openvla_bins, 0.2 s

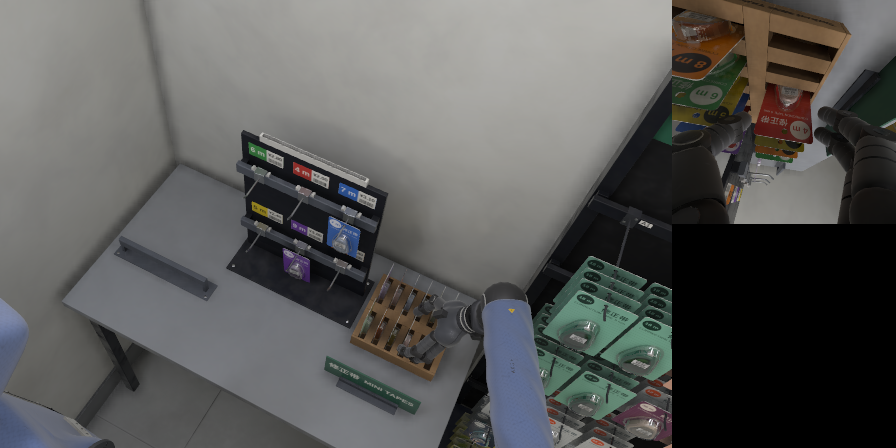R 192 262 1560, -55 27 79, -32 81 -50, 86, tips 0 -55 177, 15 54 178, -15 54 178. Base. Camera 1533, 8 -56 -82

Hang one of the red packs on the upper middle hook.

128 129 129 128 128 128 145 128 128 128 128 128 128 128 128 128 128 128 128
